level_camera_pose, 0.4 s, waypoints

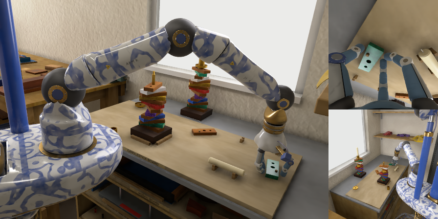R 350 460 722, 7 99 13, -92 1 40, 35, tips 0 -56 147, 9 5 146, -9 5 147. Base. Camera 499, 2 36 93, 100 -5 0
R587615430507599513408501540035t500500500i500500500m500500500 B500500500

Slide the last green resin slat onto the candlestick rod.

R587617430507599514408501539035
